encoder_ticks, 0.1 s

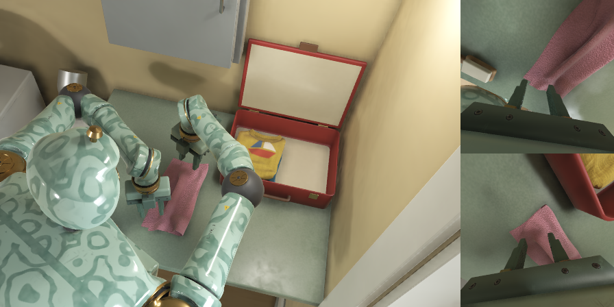R joints 106 -8 -106 61 -102 95 39, 514 83 63, -8 0 -100, -1 -100 0, 43. L joints 87 27 -86 132 116 -111 6, 324 54 58, -6 -9 -99, 73 -68 2, 40. Torso joints 252. Base. Camera -27 -379 1114, 50 30 -81, 61 -79 8
3254,1952,844,2743,884,3131,2489,43,3034,2358,1071,3544,3372,788,2120,40,252,0,0,2048

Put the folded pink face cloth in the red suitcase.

3262,1992,857,2787,889,3140,2584,43,3032,2413,1090,3566,3372,814,2175,43,252,0,0,2048
